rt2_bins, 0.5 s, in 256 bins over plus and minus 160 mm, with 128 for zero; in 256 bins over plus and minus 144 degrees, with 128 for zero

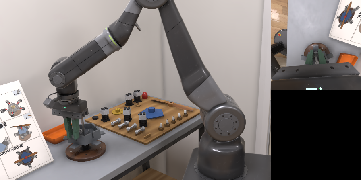R 534 83 915, 0 1 -100, 99 -11 0, 16. Base. Camera -26 988 1424, 32 -89 -33, -94 -32 -6

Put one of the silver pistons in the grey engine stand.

0 128 129 113 128 128 128 255 128 128 128
